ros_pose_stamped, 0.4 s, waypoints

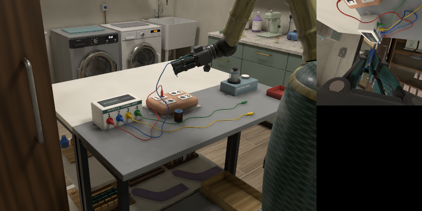R 678 -353 1107, 73 57 -36, -62 79 -1, 11. Base. Camera 82 774 1478, 48 -78 -40, -85 -52 0
pose: {position: {x: 0.6781, y: -0.3534, z: 1.1066}, orientation: {x: -0.272, y: 0.779, z: 0.181, w: 0.535}}
gripper: {position: 0.0107}
base: {forward: 0.0000, left: 0.0000, turn_left: 0.000}

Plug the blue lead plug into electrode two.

pose: {position: {x: 0.7169, y: -0.3931, z: 1.0360}, orientation: {x: -0.180, y: 0.716, z: 0.160, w: 0.655}}
gripper: {position: 0.0000}
